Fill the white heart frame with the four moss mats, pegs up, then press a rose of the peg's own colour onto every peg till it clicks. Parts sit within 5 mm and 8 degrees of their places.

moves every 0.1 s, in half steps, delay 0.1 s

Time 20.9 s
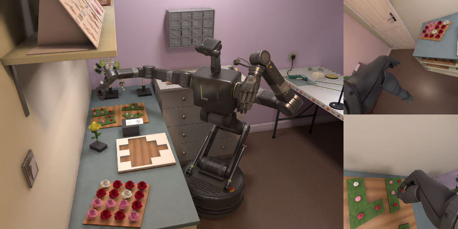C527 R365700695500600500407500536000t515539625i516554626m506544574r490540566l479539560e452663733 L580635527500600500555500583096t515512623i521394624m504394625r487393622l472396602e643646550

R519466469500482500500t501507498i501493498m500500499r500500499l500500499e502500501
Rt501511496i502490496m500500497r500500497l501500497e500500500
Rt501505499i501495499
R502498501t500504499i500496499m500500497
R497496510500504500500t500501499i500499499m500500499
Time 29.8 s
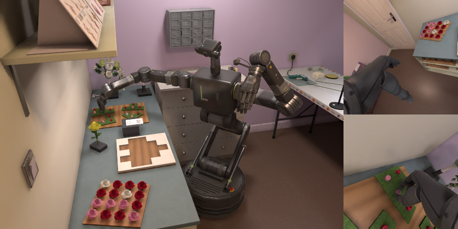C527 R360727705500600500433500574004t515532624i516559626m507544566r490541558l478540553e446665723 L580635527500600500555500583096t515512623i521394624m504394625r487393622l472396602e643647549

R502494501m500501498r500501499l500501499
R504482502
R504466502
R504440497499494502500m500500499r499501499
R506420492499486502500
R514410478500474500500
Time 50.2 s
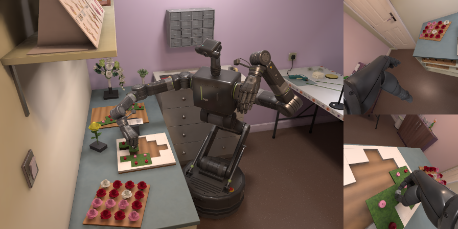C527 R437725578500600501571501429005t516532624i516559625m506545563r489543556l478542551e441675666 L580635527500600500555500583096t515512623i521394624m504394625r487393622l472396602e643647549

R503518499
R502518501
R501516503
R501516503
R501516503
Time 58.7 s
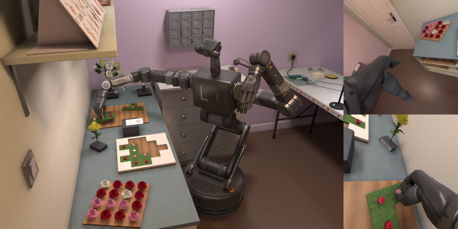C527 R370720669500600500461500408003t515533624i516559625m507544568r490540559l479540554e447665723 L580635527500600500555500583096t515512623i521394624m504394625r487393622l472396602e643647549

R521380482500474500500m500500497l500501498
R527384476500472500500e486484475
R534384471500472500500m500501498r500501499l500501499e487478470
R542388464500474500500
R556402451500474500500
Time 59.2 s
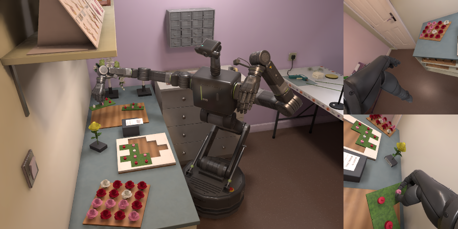C527 R375691664500600499481499402004t515533624i516559625m507544564r490541557l478542551e444661718 L580635527500600500555500583096t515512623i521394624m504394625r487393622l472396602e643647549

R569420439500472500500m500500499r500501499
R579446429500472500500
R586466424501472498500
R590484421501474498500
R591492419500472500500
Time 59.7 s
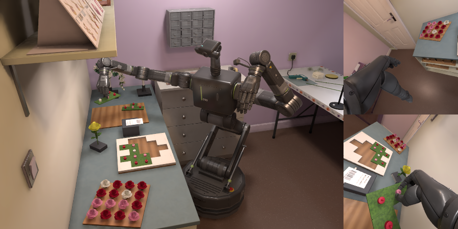C527 R391674649500600500505500400004t515533624i516559625m507545563r490542556l478542551e442659713 L580635527500600500555500583096t515512623i521394624m504394625r487393622l472396602e642647549

R591498419500472500500
R591498419498474499500e493498478
R594498418498474499500e491492470
R593496420498474499500
R591496419500472500500
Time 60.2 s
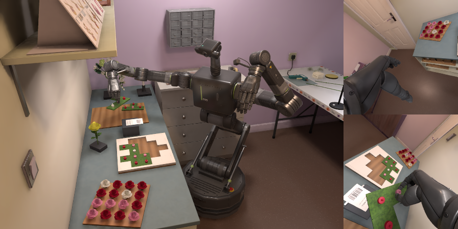C527 R413674628500600500528500404004t515533624i516559625m507545563r490542556l478542551e441659708 L580635527500600500555500583096t515512623i521394624m504394625r487393622l472396602e643647549

R589498418500474500500
R591504419498474499500
R589514423498474499500
R581538430500472500500
R570564437500472500500e497516455
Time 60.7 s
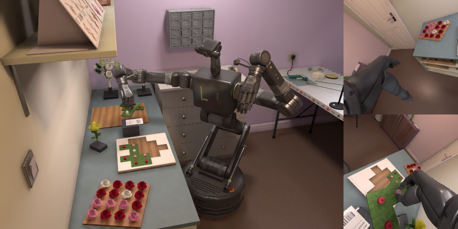C527 R435675608500600500549500413004t515533624i516559625m507545563r490542556l478542551e438659695 L580635527500600500555499583096t515512623i521394624m504394625r487393622l472396602e643647549

R550590457500472500500
R533604472498474499500
R519614485498474499500
R514618491500474500500
R507616495500474500500e503538486
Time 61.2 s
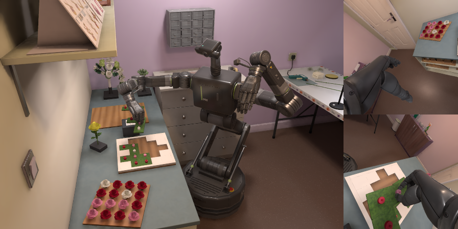C527 R447698597500600500568500427004t515533624i516559625m507545563r490542556l478542551e437666686 L580635527500600500555500583096t515512623i521394624m504394625r487393622l472396602e643647549

R506612497500476500500
R503594499500482500500
R502570501
R499536502
hold
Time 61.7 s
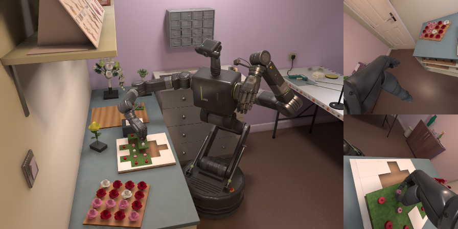C527 R448723596500600501580500440004t515533624i516559625m507545563r490542556l478542551e438675683 L580635527500600500555500583096t515512623i521394624m504394625r487393622l472396602e643647549

R501498503
hold
hold
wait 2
R499496502
hold
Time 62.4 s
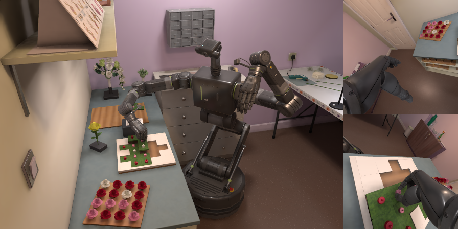C527 R448725596500600500580500440004t515533624i516559625m507545563r490542556l478542551e438676683 L580635527500600500555500583096t515512623i521394624m504394625r487393622l472396602e643647549

hold
R501498503
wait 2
R503500499500498500500
R504504500500496500500
R504512500
R502516501
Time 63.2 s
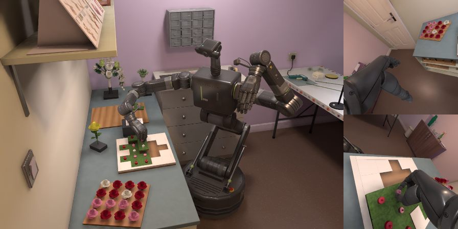C527 R448726596500600500581500441004t515533624i516559625m507545563r490542556l478542551e439676683 L580635527500600500555500583096t515512623i521394624m504394625r487393622l472396602e643647549

R502516501
R501516503
R501516503
R500516500
R500510500
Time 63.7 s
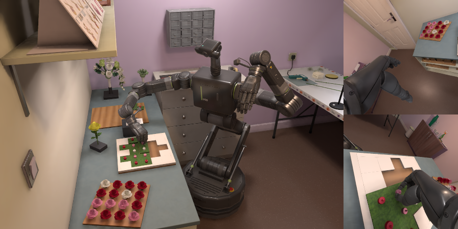C527 R448730596500600500581500441004t515533624i516560625m507545563r490542556l478542551e439678683 L580635527500600500555500583096t515512623i521394624m504394625r487393622l472396602e643647549

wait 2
R501500503t501509497i502491497
Rt500503499i500497499
R501498503t500499500i500501500
Rt500499500i500502500
Rt500498500i500502500
Rt500498500i499502500
Rt500495500i499506500m500500502r500499502l500499501
Rt500494500i499509500r500497503l500500503
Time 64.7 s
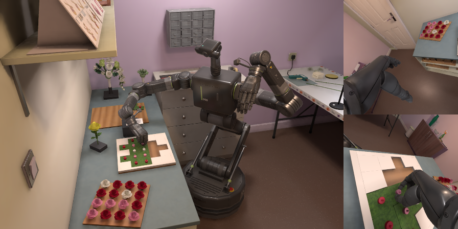C527 R448732596500600501581500441008t515530624i516562625m507545563r490542556l478542551e439679682 L580635527500600500555500583096t515512623i521394624m504394625r487393622l472396602e643647549

Ri499510500m500499507r500499506l500499504
Ri500507500m500499504r500499504l501498506
Rm499500506r500500503
R502496501m499500506r500500502l500500502
R502492501r500500502l500500502
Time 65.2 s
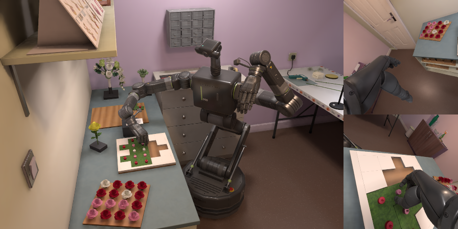C527 R448732596500600501581500441019t515524624i515573625m507544569r490540562l479540557e439679682 L580635527500600500555500583096t515512623i521394624m504394625r487393622l472396602e643647549

R502478501i500497500m500500502r500500502
R499458502i500496500m500500501r500500502e497480501
R499426502r500500502e495470504
R496402507e494462506
R484398530500502500500
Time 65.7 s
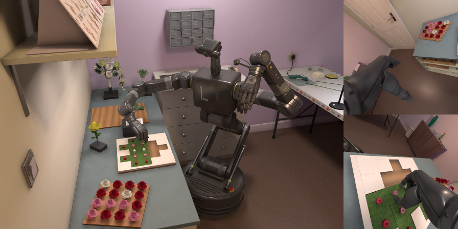C527 R448724596500600500581500441018t515524624i515571625m506543574r490540565l478540559e438675683 L580635527500600500555500583096t515512623i521394624m504394625r487393622l472396602e643647549

R469408554i500499500
R458426579500504500500
R455446592500504500500
R454462603500504500500
R459472607500504500500
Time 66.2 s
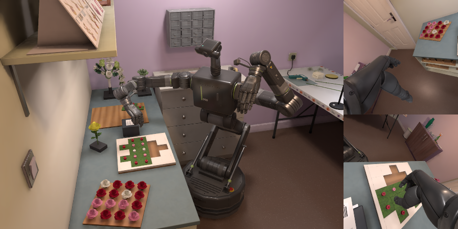C527 R440704610500600500579500439017t515524624i515570625m506543574r490540566l478540559e438668695 L580635527500600500555500583096t515512623i521394624m504394625r487393622l472396602e643647549

R461480611500504500500
R466484615500504500500
R468490615
R471494614501504498500
R471498614501504498500
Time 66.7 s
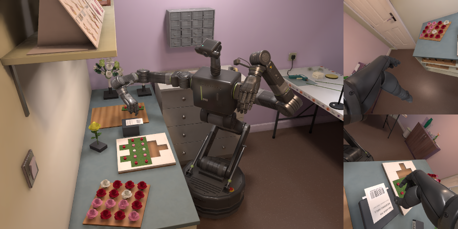C527 R431699638500600499577500436017t515524624i515570625m506543574r490540566l478540559e444664718 L580635527500600500555500583096t515512623i521394624m504394625r487393622l472396602e643647549

R471498614502504501500
R473500615502504501500
R474502616e542488561
R474506616500504500500
R478510613500504500500
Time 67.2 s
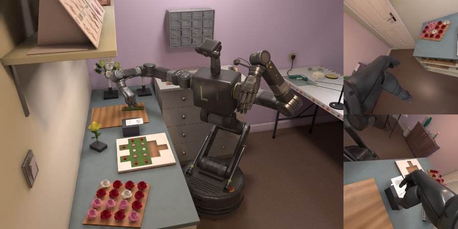C527 R424699664500600500575500434017t515524624i515570625m506543574r490540566l478540559e454660735 L580635527500600500555500583096t515512623i521394624m504394625r487393622l472396602e643647549

R480516614502504501500
R482520615502504501500
R484524614502504501500
R487528613501504498500
R488530612500504500500
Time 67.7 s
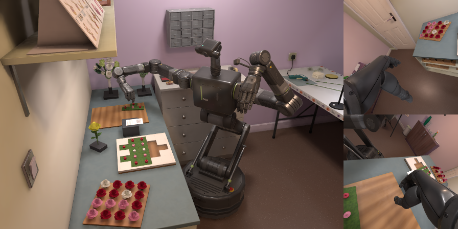C527 R419704696500600499572500431017t515524624i515570625m506543574r490540566l478540559e465657746 L580635527500600500555500583096t515512623i521394624m504394625r487393622l472396602e643647549

R486530611502504501500
R487540604502504501500
R489552592
R494558558502502501500
R497552526
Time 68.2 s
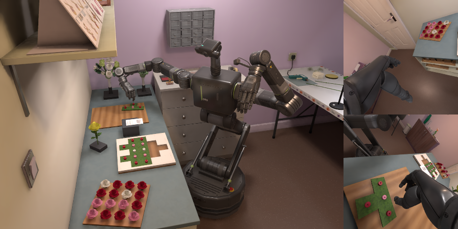C527 R416714723500600499570499429017t515524624i515570625m506543574r490540566l478540559e469656750 L580635527500600500555500583096t515512623i521394624m504394625r487393622l472396602e643647549

R500532504
hold
hold
hold
hold
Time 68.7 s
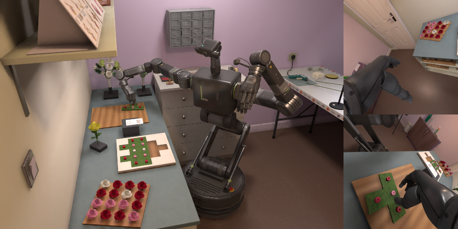C527 R415722726500600500570500428017t515524624i515570625m506543574r490540566l478540559e468657749 L580635527500600500555500583096t515512623i521394624m504394625r487393622l472396602e643647549

R501498498
R502498496
hold
R502498496
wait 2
R503512499
R505526498
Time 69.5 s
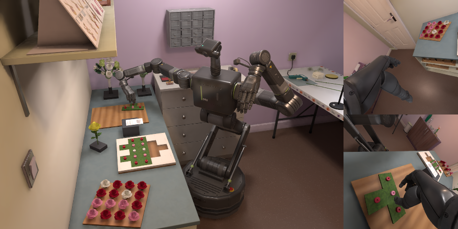C527 R415722726500600500570500428017t515524624i515570625m506543574r490540566l478540559e468657749 L580635527500600500555500583096t515512623i521394624m504394625r487393622l472396602e643647549

R505536498501500498500
R503536499t501503500i500497500
R503530499t500505500i500495500
R502520501i500495500
R503508499t500504500i500495500
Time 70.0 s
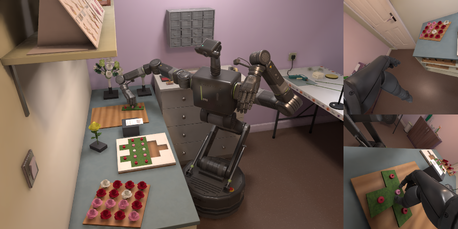C527 R416731726501600500570500428012t515527624i515567626m506543574r490540566l478540559e467658748 L580635527500600500555500583096t515512623i521394624m504394625r487393622l472396602e643647549

Rt500504500i500495500
Rt500504500i500495500
Rt500504500i500494500
Rt500504500i500496500
Rt500503499i500496499
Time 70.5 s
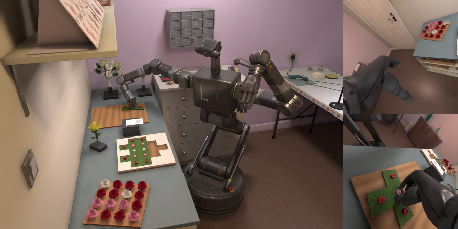C527 R416731726500600500570500428005t515532625i515561626m506543574r490540566l478540559e466658748 L580635527500600500555500583096t515512623i521394624m504394625r487393622l472396602e643647549

Rt501508497i502492497m500500497r500501498l501500498
R500490500t501512496i502488495r500500497
R501476498i502489496m500500497l501500497
R501450498500502500500m500500497r500500497
R504422497500504500500t501512497m500500497r500500497l500500498e521494516
R502408483500510500500m500500497l500500498
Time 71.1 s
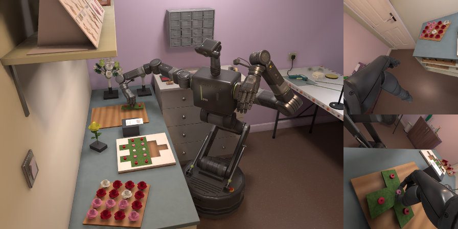C527 R416727726501600500570500428004t515532624i516559625m506544571r491540562l479540556e467658749 L580635527500600500555500583096t515512623i521394624m504394625r487393622l472396602e643647549

R503410452500518500500m500500497r500500497l500500498
R506426421500526500500
R505446401500528500500t501512496m500500497r499501497l500501498
R507460390500528500500
R507464386500528500500m500500497l500501498
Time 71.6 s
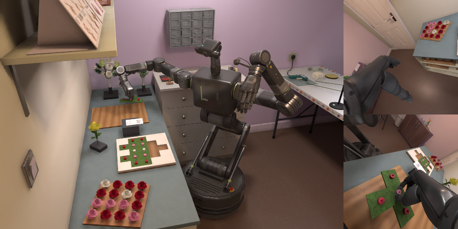C527 R416708712500600500557500418004t515533624i516559625m506544566r490540558l479540553e471655751 L580635527500600500555500583096t515512623i521394624m504394625r487393622l472396602e643647549

R511466386498528499500
R515470388498528499500m500501498r500501499
R519476388500528500500
R524480388500528500500
R529484386499528502500r500502499l500501499
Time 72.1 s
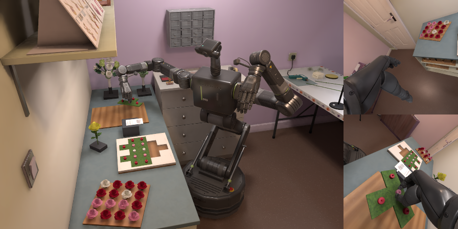C527 R419701684501600501536500407004t515533624i516559625m506545563r490541557l478541552e468655749 L580635527500600500555500583096t515512623i521394624m504394625r487393622l472396602e643647549

R534490385497528501500
R537494388497528501500
R539496389498528499500
R541496390500528500500
R541498390500528500500
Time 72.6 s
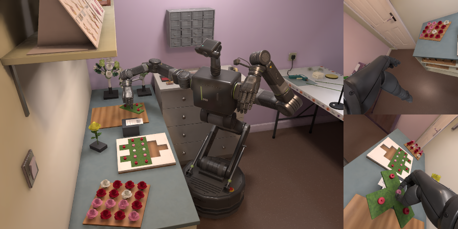C527 R426699656500600500513500401004t515533624i516559625m506545563r490543556l478542551e462655744 L580635527500600500555500583096t515512623i521394624m504394625r487393622l472396602e643647549

R542498388500528500500
R541498390498528499500
R544498392498528499500
R546500393499528502500
R549506395499530502500e452538399
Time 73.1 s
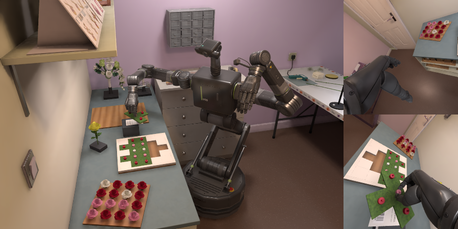C527 R436699628501600500489500401004t515533624i516559625m506545563r490543556l478542551e449662728 L580635527500600500555500583096t515512623i521394624m504394625r487393622l472396602e643647549

R553512397500530500500e457534393
R559518402500528500500
R565526408500528500500
R569532414499528502500
R573538419499528502500
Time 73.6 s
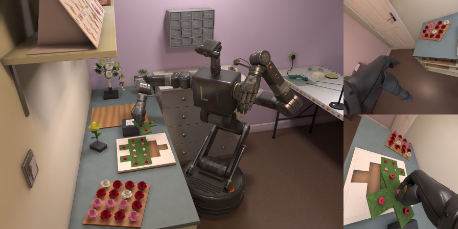C527 R450703602500600501465501406004t515533624i516559625m506545563r490543556l478542551e439671700 L580635527500600500555500583096t515512623i521394624m504394625r487393622l472396602e643647549

R568550428500528500500
R557566440498528499500t502512497
R541574458498524499500
R519566481
R505546498500506500500e506516494
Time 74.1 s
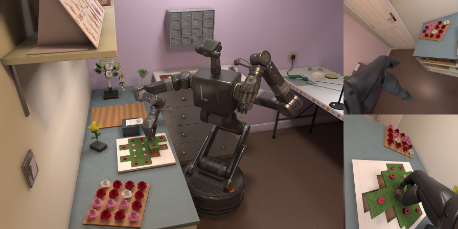C527 R465717585501600500445500417004t515533624i516559625m506545563r490543556l478542551e440682675 L580635526500600500555500583096t515512623i521394624m504394625r487393622l472396602e643647549

R500524504
hold
hold
hold
hold
hold
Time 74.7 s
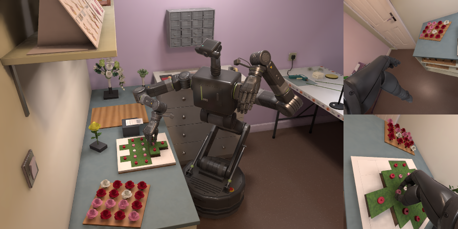C527 R465724584500600500443500418004t516533624i516559625m506545563r490543556l478542551e441684674 L580635527500600500555500583096t515512623i521394624m504394625r487393622l472396602e643647549

R500496504
hold
hold
hold
R500500500497500496500
R501504498497502494500
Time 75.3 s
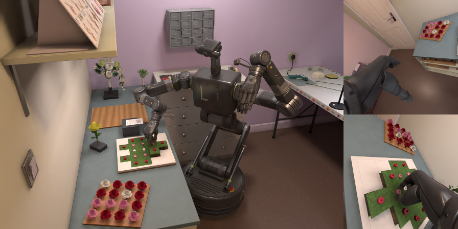C527 R465724585501600500443500418004t516533624i516559625m506545563r490543556l478542551e441684675 L580635527500600500555500583096t515512623i521394624m504394625r487393622l472396602e643647549

R500510500498502495500
R502512501
R501514503
R501514503
R499516502
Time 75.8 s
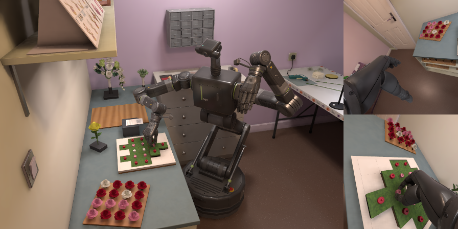C527 R465727584504600499442501419004t516533624i516559625m506545563r490543556l478542551e441685675 L580635527500600500555500583096t515512623i521394624m504394625r487393622l472396602e643647549

R500516500
R502516501
R501516503
R501510503
hold
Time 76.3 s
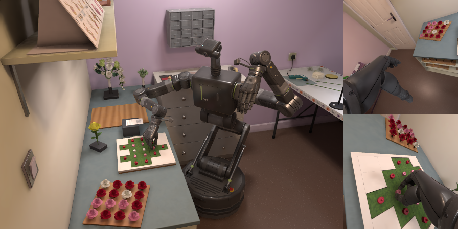C527 R465732584504600499442501419004t516533624i516559625m506545563r490543556l478542551e442687676 L580635527500600500555500583096t515512623i521394624m504394625r487393622l472396602e643647549

hold
Rt501506498i501495498
Rt500499500i500499500
R499498502i500501500
Rt500498500i500501500
Rt500498500i500502500
Rt500497500i499503500
Rt500494500i499507500m500499504r500498504l500499503
hold
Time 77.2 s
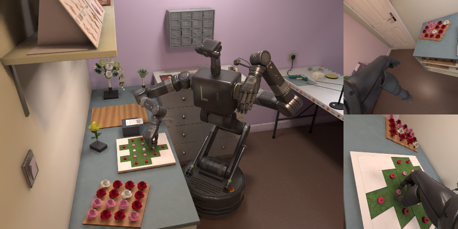C527 R465732584504600499442501419010t515529625i516563626m506545563r490543556l478542551e442687676 L580635527500600500555500583096t515512623i521394624m504394625r487393622l472396602e643647549

Ri500505500m500499508r500498507l501498506
Ri500502500m500500505l500499503
Rm500501504r500500504l500500503
Rm500500502r500500502l500500502
Rm500500502r500500502
R502496501m500500502
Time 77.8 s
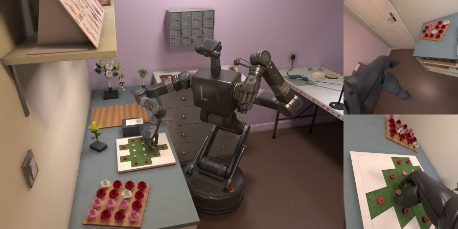C527 R465732584504600499442501419017t515524624i515569626m506544572r490541564l478540558e442687676 L580635527500600500555500583096t515512623i521394624m504394625r487393622l472396602e643647549

R502486501m500500502r500500501l501500501
R501468503
R499442502
R500414500501500503500l500499501
R502406501502500505500e492454477
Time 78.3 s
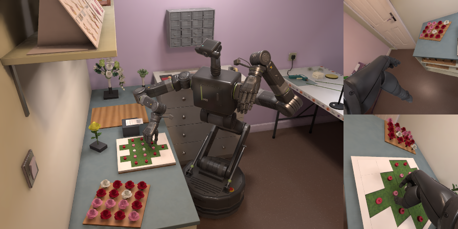C527 R465724584503600499442501419017t515524624i515569626m506544574r490541566l479540559e441685676 L580635527500600500555500583096t515512623i521394624m504394625r487393622l472396602e643647549

R504416502502500505500e493460478
R501446503e498474487
R501474503
R499492502
hold
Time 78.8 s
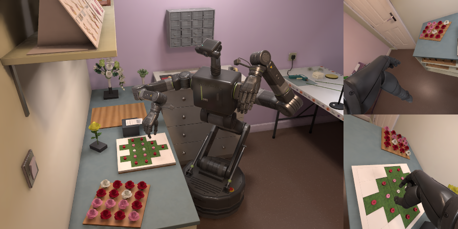C527 R465709584500600500442500419017t515524624i515569626m506544574r490541566l478539560e440678672 L580635527500600500555500583096t515512623i521394624m504394625r487393622l472396602e643646549

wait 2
R501498503499500502500
Rt500499500i500502500m500500501
Rt500491502i501511502m499501510
Rt499479502i501522502m498514535
Rt500470499i505527499m497543547
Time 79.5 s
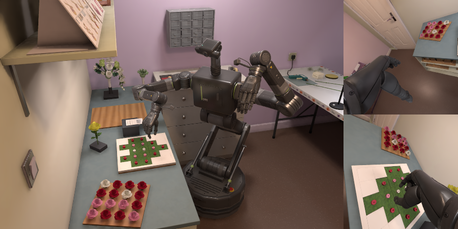C527 R465710584500600500442500419018t515524625i515571626m506543575r490541566l478539560e440678672 L580635527500600500555500583096t515512623i521394624m504394625r487393622l472396602e643646549

Rt500473497i506523497m499557537
Ri507515497m502541517
Ri504507498m503523501
Rm502510499
hold
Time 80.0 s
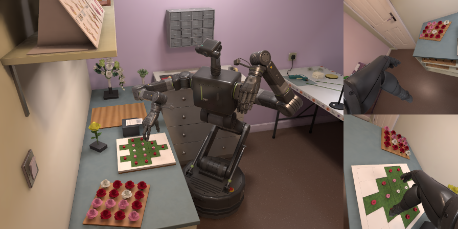C527 R465710584500600500442500419096t515488623i523605625m506600626r490541566l478539560e440678672 L580635527500600500555500583096t515512623i521394624m504394625r487393622l472396602e643646549

hold
B504505499
B511513496
B520522493
R504500493 B528531490
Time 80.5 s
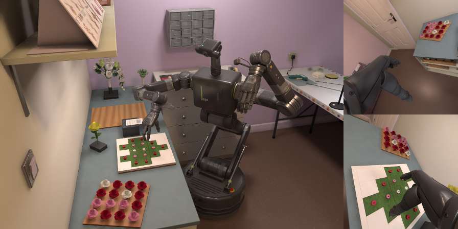C527 R465709583500600499441499419096t515488623i523603625m506606625r490541566l478539560e441678670 L580634525500600500556500583096t515512623i521394624m504394625r487393622l472396602e643646547

B534539488
B539544485
B543548484
B546551483
B546551484
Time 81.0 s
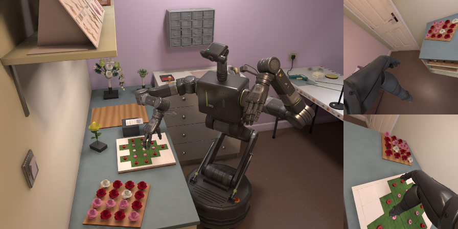C527 R468710564500600500438499421096t515488623i523603625m506606625r490541566l478539560e447678650 L580635502500600500559500581096t515512623i521394624m504394625r487393622l472396602e644647518

B545550484
B542547485
B538543486
B533536488
B526529490
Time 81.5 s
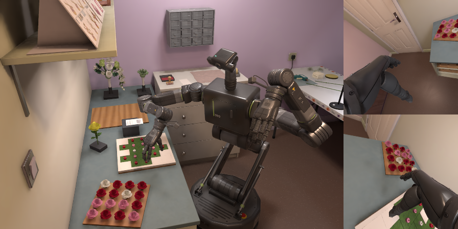C527 R471710534500600500434500425096t515488623i523603625m506606625r490541566l478539560e455678625 L579635465500600501564499577096t515512623i521394624m504394625r487393622l472396602e644646482

B518520493
B510512496
B505506498
B506509498
B512518495
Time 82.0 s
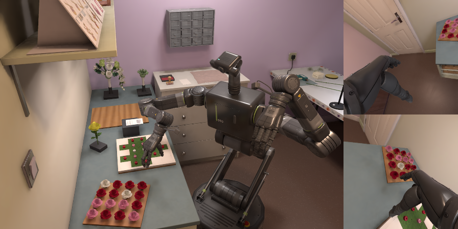C527 R471710525500600500432500427096t515488623i523603625m506606625r490541566l478539560e457678615 L578635453500600500565499576096t515512623i521394624m504394625r487393622l472396602e643646467

B520529491
B527539488
B532547486
B535552485
B538555483
